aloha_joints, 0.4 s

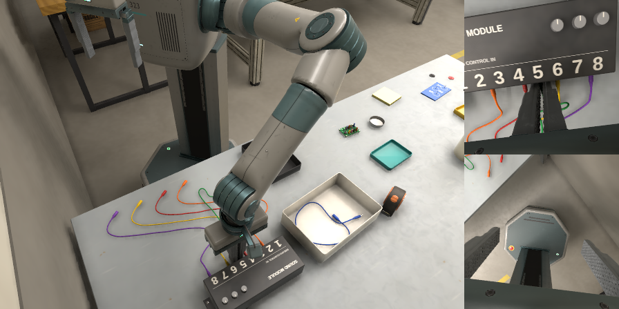R joints 142 15 -103 120 -43 71 -90, 361 6 331, 0 0 -100, 0 -100 0, 128. L joints -64 135 34 87 -65 56 -105, 638 428 29, -1 -1 -100, 76 -65 0, 5. Torso joints 635. Camera 973 540 793, -63 -22 -74, -32 95 -1
[-1.118, 2.355, 0.600, 1.523, -1.141, 0.986, -1.833, 0.04, 2.476, 0.263, -1.802, 2.087, -0.756, 1.241, -1.568, 1.00, 0.635]

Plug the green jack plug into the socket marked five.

[-1.103, 2.356, 0.586, 1.554, -1.166, 0.967, -1.800, 0.00, 2.477, 0.265, -1.801, 2.090, -0.755, 1.240, -1.567, 1.00, 0.635]
